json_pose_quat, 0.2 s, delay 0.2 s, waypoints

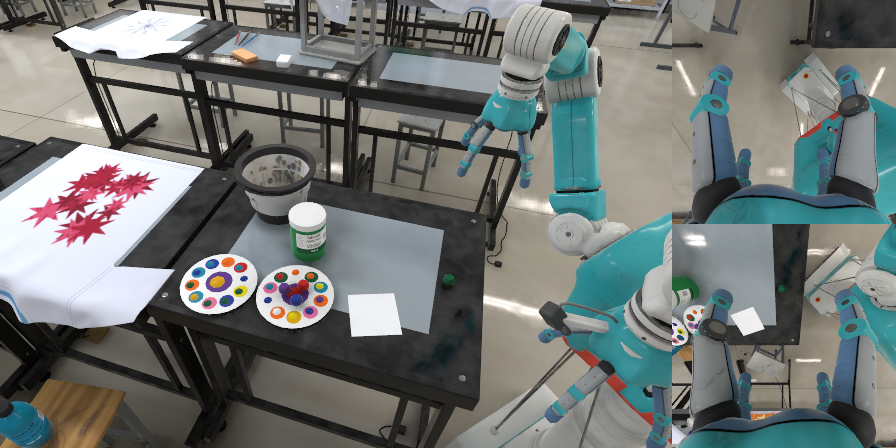R 266 -385 1163, 0 0 -100, 0 100 0, 126, tips 0 -73 123, 72 0 123, 0 72 123, -72 0 123. L 420 -34 1102, 0 0 -100, 0 -100 0, 126, tips 0 73 123, 73 0 123, 0 -73 123, -73 0 123. Camera 803 6 1563, -35 -64 -68, -88 47 1
{"right": {"position": [0.266, -0.385, 1.163], "rotation": [0.001, 0.000, -1.000, 0.000], "gripper": 0.126, "thumb": [0.000, -0.073, 0.123], "index": [0.072, 0.000, 0.123], "middle": [0.000, 0.072, 0.123], "ring": [-0.072, 0.000, 0.123]}, "left": {"position": [0.420, -0.034, 1.102], "rotation": [0.000, 1.000, 0.001, -0.001], "gripper": 0.126, "thumb": [0.000, 0.073, 0.123], "index": [0.073, 0.000, 0.123], "middle": [0.000, -0.073, 0.123], "ring": [-0.073, 0.000, 0.123]}}

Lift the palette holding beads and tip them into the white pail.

{"right": {"position": [0.267, -0.385, 1.123]}, "left": {"position": [0.419, -0.034, 1.065], "rotation": [0.000, 1.000, 0.000, 0.000]}}
